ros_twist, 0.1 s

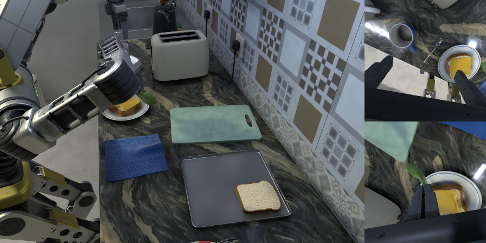R 437 -16 146, 37 12 -92, -89 -25 -39, 3. L 486 272 263, 0 0 -100, 0 -100 0, 110. Base. Camera 143 -919 718, 37 70 -61, 88 -48 -1

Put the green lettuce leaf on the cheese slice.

right_twist: {linear: {x: -0.006, y: 0.230, z: 0.008}, angular: {x: 0.01, y: -0.07, z: 0.29}}
right_gripper: {position: 0.003}
left_twist: {linear: {x: 0.000, y: 0.000, z: 0.000}, angular: {x: 0.00, y: 0.00, z: 0.00}}
left_gripper: {position: 0.110}
cmd_vel: {linear: {x: 0.000, y: 0.000}, angular: {z: 0.00}}
